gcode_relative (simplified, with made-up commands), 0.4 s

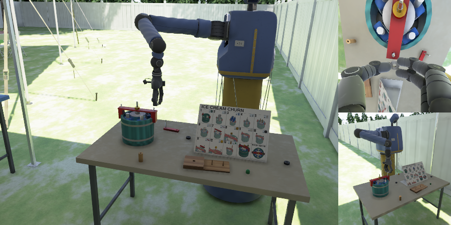R 723 -505 256, -1 -1 -100, -100 -7 1, 11, tips 0 -19 158, 15 14 160, -15 14 160. Base. Camera 2317 -7 822, -91 -24 -35, -26 97 1

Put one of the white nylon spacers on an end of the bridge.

G91 G1 X1.2 Y-3.8 Z-2.1 A0.0 B0.0 C0.0 S0.0
